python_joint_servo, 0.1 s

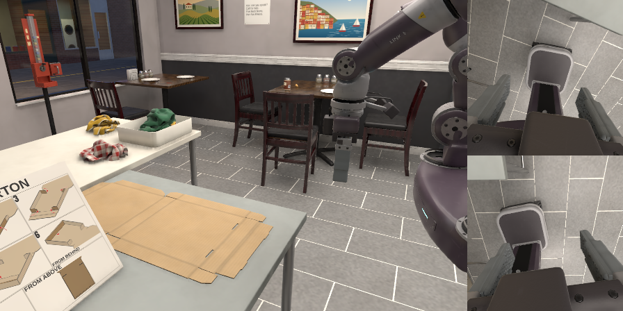R joints 12 -2 15 124 0 43 -12, 330 -247 1004, 0 0 -100, 0 -100 0, 94. L joints -20 -2 13 116 0 54 20, 339 87 1049, 0 0 -100, 0 -100 0, 94. Torso joints 675. Base. Camera 348 821 1344, 30 -89 -36, -95 -31 -1
right.servo_j([0.217, -0.026, 0.264, 2.157, 0.001, 0.747, -0.218])
right.gripper.move(0.094)
left.servo_j([-0.353, -0.029, 0.218, 2.019, 0.000, 0.935, 0.354])
left.gripper.move(0.094)
torso.move(0.675)
base.move(0.000, 0.000, 0.000)

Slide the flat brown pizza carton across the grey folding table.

right.servo_j([0.220, -0.024, 0.264, 2.156, 0.001, 0.747, -0.221])
left.servo_j([-0.356, -0.028, 0.218, 2.018, -0.001, 0.935, 0.357])
base.move(0.015, 0.039, -0.071)
